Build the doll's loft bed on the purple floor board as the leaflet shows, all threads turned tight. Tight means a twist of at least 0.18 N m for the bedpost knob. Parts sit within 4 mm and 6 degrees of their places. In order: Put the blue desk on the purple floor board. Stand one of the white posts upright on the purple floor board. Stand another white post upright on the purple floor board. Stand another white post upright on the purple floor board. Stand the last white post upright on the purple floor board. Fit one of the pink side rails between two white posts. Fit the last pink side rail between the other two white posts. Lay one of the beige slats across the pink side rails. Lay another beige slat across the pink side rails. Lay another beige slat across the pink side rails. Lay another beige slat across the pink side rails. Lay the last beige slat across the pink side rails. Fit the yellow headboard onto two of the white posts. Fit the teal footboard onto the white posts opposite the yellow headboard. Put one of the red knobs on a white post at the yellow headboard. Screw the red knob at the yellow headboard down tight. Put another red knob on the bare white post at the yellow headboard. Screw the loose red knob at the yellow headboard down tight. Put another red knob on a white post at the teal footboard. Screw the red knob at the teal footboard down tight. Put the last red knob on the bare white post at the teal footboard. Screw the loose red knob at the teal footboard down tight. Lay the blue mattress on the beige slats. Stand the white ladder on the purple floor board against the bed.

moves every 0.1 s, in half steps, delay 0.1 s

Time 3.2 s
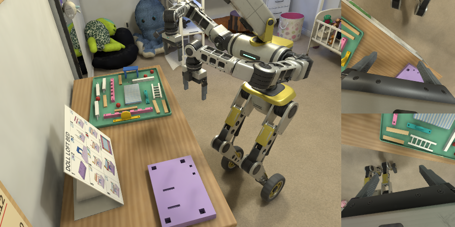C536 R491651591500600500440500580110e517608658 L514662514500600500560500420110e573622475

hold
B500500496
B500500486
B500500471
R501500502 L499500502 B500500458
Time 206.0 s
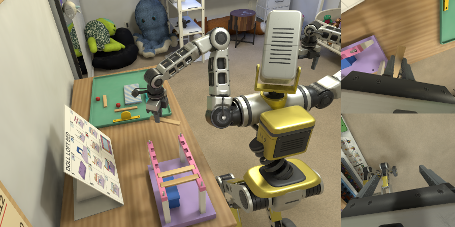C536 R656671564500600500598500522110e706628513 L473670479497599513532489594019e536596505

L523502379503466495500e438490474
L523508379503464495500e425492466
L516512377503464495500e408498458
L510514378501464496500e397508449
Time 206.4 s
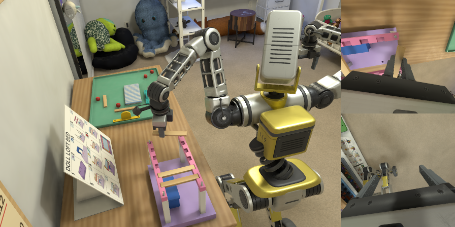C536 R656671564500600500598500522110e706628513 L478670453496599516506484599019e523593497

L508514393500468494500e402516450
L506512413501476496500e414522455
L502514437499484498500e430526467
L501516460499490498500e446524480
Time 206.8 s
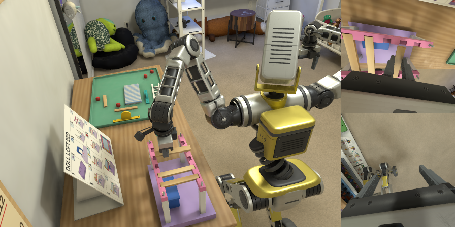C536 R656671564500600500598500522110e706628513 L480672432496598518485482597019e503596486

L500514479498494499500e462520492
L499510490e477514499
Le487508500
hold
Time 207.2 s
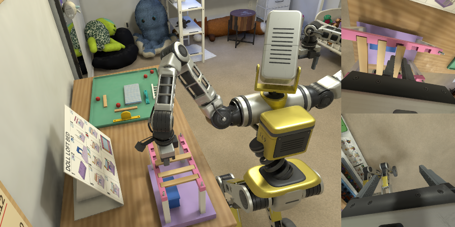C536 R656671564500600500598500522110e706628513 L480676425496598517478483596019e494600483

hold
hold
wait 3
L500506500
L500510500
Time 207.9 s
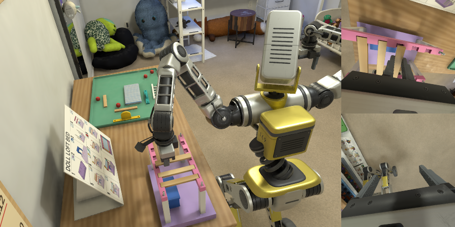C536 R656671564500600500598500522110e706628513 L480676424496599517478483596019e493600483

L500512500
L500508500
L502504499
L501502498500498500500
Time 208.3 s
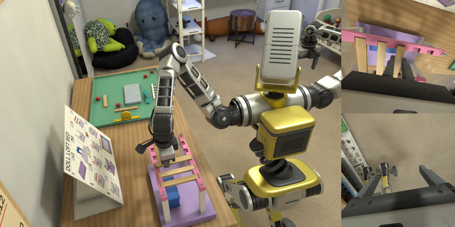C536 R656671564500600500598500522110e706628513 L480678424496599517478483596019e493600483

L499504498498498499500
L500506500491500498500
L501508502480500495500
L500506500473500493500
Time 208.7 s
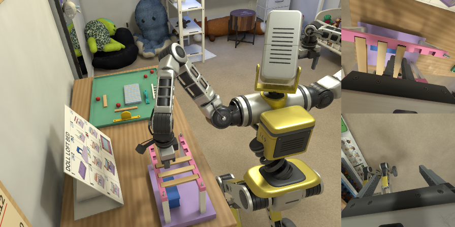C536 R656671564500600500598500522110e706628513 L480679424497599512477488597019e492601484

L500504500482500495500
hold
hold
hold
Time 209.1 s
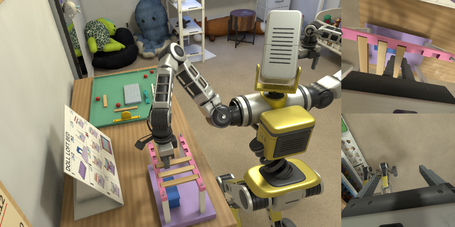C536 R656671564500600500598500522110e706628513 L480680424500600501477499597019e492604492

L500502500
L500506500498500501500
hold
hold
hold
